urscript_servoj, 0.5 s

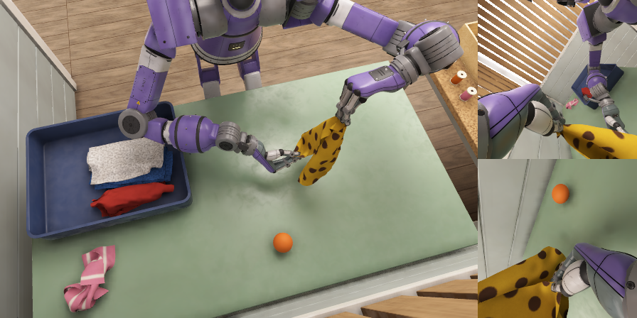R joints 62 38 -62 119 38 -33 146, 452 86 128, 7 100 7, 65 1 -76, 0, tips 14 42 124, 20 50 125, 3 47 126, -13 47 121. L joints 100 54 -32 103 120 -80 -50, 470 147 392, 32 -39 -87, 15 92 -36, 0, tips 14 -44 124, 23 -51 126, 3 -48 126, -12 -47 121. Torso joints 406. Base. Camera 766 -184 1040, -36 10 -93, 25 97 1
servoj([1.0856, 0.6596, -1.0852, 2.0844, 0.6551, -0.5815, 2.5541]) # right
rq_move(255) # right
set_thumb([0.014, 0.042, 0.124]) # right
set_index([0.020, 0.050, 0.125]) # right
set_middle([0.003, 0.047, 0.126]) # right
set_ring([-0.013, 0.047, 0.121]) # right
servoj([1.7408, 0.9421, -0.5561, 1.7921, 2.0979, -1.4017, -0.8729]) # left
rq_move(255) # left
set_thumb([0.014, -0.044, 0.124]) # left
set_index([0.023, -0.051, 0.126]) # left
set_middle([0.003, -0.048, 0.126]) # left
set_ring([-0.012, -0.047, 0.121]) # left
set_torso([0.406])
set_base([0.000, 0.000, 0.0000])

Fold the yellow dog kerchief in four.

servoj([1.0466, 0.7297, -1.0541, 2.1525, 0.5267, -0.5681, 2.4906]) # right
set_thumb([0.018, 0.067, 0.114]) # right
set_index([0.019, 0.034, 0.119]) # right
set_middle([0.005, 0.039, 0.121]) # right
set_thumb([0.018, -0.072, 0.111]) # left
set_index([0.019, -0.032, 0.117]) # left
set_middle([0.005, -0.038, 0.121]) # left
set_base([0.000, 0.000, -0.0004])
